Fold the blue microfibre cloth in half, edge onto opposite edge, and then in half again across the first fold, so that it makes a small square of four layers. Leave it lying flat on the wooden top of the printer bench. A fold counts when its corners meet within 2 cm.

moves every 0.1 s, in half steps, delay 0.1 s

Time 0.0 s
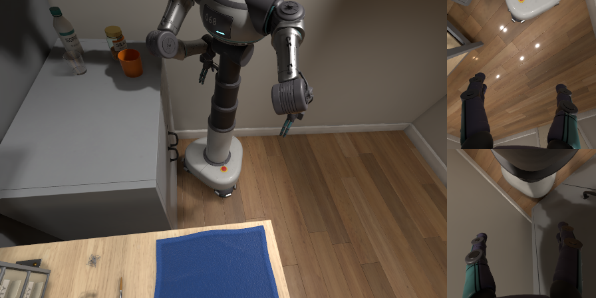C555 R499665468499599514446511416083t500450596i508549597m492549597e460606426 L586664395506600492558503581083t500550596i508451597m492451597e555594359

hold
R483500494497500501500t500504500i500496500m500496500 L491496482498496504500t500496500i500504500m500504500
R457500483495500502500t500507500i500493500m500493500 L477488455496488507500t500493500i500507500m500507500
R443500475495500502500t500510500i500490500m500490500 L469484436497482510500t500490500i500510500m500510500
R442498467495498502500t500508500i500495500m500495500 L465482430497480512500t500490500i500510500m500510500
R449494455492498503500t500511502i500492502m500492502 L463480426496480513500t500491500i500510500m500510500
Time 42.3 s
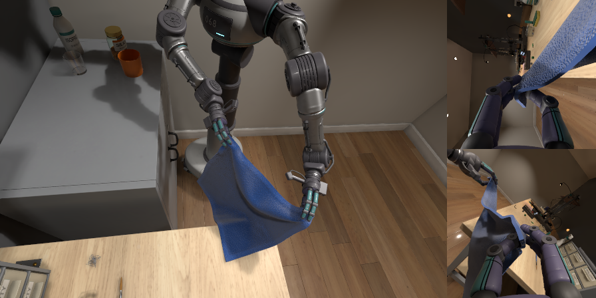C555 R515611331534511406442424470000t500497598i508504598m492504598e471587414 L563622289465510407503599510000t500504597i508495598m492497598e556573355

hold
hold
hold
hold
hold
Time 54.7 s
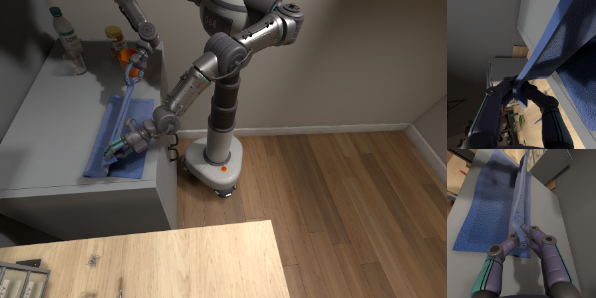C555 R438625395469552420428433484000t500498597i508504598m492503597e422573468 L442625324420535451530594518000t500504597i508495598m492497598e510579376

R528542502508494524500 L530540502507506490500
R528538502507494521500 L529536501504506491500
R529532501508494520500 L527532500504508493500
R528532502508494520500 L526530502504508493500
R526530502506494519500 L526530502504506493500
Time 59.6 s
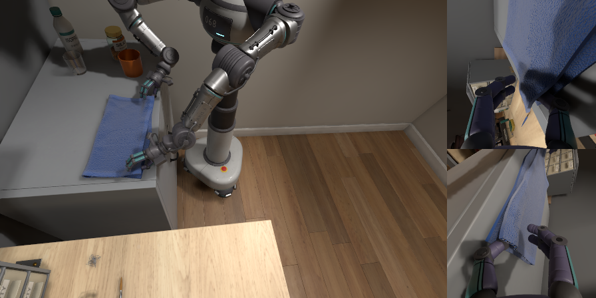C555 R447638395460542419473410467016t500486596i508513597m492513597e427585451 L452638324419543460539590519015t500514596i508487596m492487597e516583371

R539488508501502498500t500495500i500506500m500505500 L545490509t500505500i500494500m500494500
R533486505501506494500t500491500i500509500m500508500 L546490516499502502500t500508500i500492500m500491500
R524478501500516487500t500489500i500510500m500511500 L545488526499508506500t500511500i500490500m500490500
R515474496500522478500t500490500i500509500m500510500 L542488536498514508500t500510500i500491500m500491500
R506472492500526473500t500494500 L541488544497516510500i500493500
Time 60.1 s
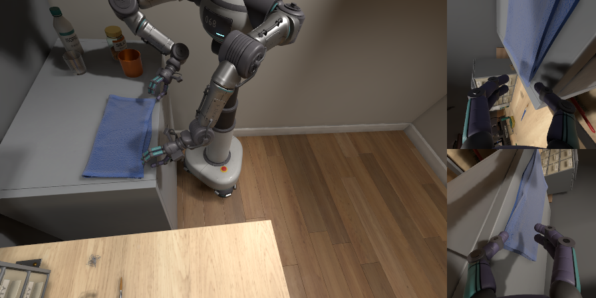C555 R455634396456545422464412469035t500476596i508522597m492522597e429587446 L464636329417541463537591517035t500523596i508478597m492478597e519572367

R501472489500528473500t500499500i500501500m500501500 L538490550497514510500t500501500i500499500m500499500
R494478484500526473500t500498500i500503500m500502500e500498500 L530494553500512509500t500502500i500497500m500497500
R488486479500526473500t500495500i500506500m500505500e499500502 L524498556498512508500
R481490475500526473500e499498502 L518502558498512508500
R477492473500528473500m500504500 L514502558498512508500
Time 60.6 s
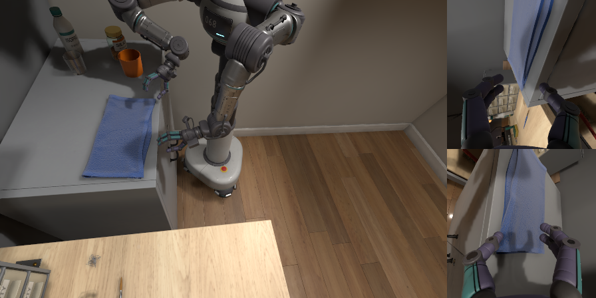C555 R454629392452557434436425481047t500470596i508529597m492529597e429586446 L472634343410533473531594511045t500528596i508472597m492472597e522567366

R477494473498528472500 L513502560498512508500
R477494473498526472500 L515504561498512508500
R477492473500526473500 L516504559499512506500
R478492472500526473500 L513504560499512506500
R478494472500526473500 L513504560498512508500
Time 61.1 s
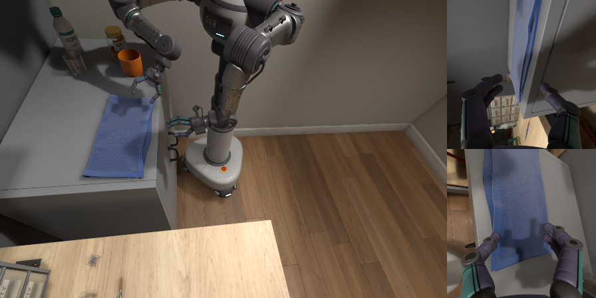C555 R448627385453570446417444501052t500468596i508532597m492531597e429584445 L476635359405526483525596507046t500529596i508472597m492472597e522568366

R477496473500526473500 L513504560498510508500
R477500473500526473500 L510504561498510508500
R479504474500526473500 L506506561498512508500
R479510474500526473500 L504510560498512508500
R477514473500526473500 L501510561499512506500
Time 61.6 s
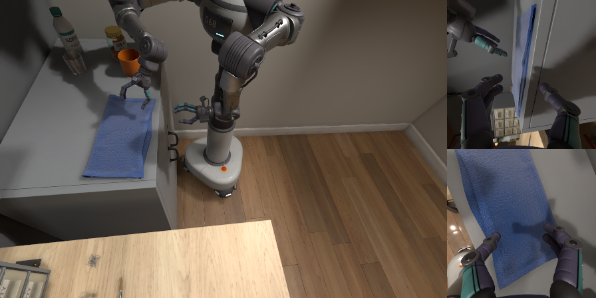C555 R442628377460581457408467523052t500468596i508532597m492531597e430584443 L478636376402519492519598503046t500529596i508472597m492472597e519573367

R478516472500526473500 L501510563499512506500
R477516473500528473500 L501510563498510508500
R479516474500528473500e515516483 L501510563498510508500
R480514477498524477500e515516483 L500508555499510506500
R489508486500514487500 L499506533500506504500
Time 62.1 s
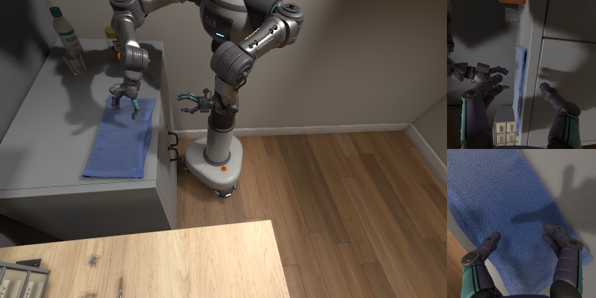C555 R435633369473590466413492548052t500468596i508532597m492531597e434588438 L478639394401512503512599500046t500529596i508472597m492472597e514583372

R497502496500504496500 L501502512
R500500500
hold
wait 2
R499504502
R499508502
